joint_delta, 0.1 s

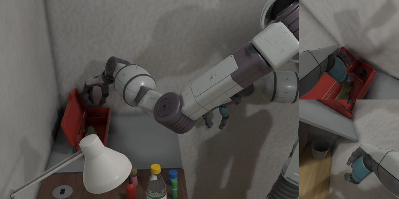R joints -14 22 -17 121 -1 -60 24, 396 -168 -26, 0 0 -100, 100 9 0, 32, tips 21 32 153, 30 84 155, 6 84 154. L joints 51 20 -48 72 13 -59 42, 869 112 118, 14 3 -99, -99 -2 -14, 29, tips 22 -34 153, 30 -83 155, 6 -83 155. Torso joints 568. Base. Camera -228 1469 1043, 45 -76 -47, -87 -50 -4

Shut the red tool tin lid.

R500500500500500500500501t500499500i500501500m500500500 L436551523622365494605499t500500500i500500500m500500500 B500500500
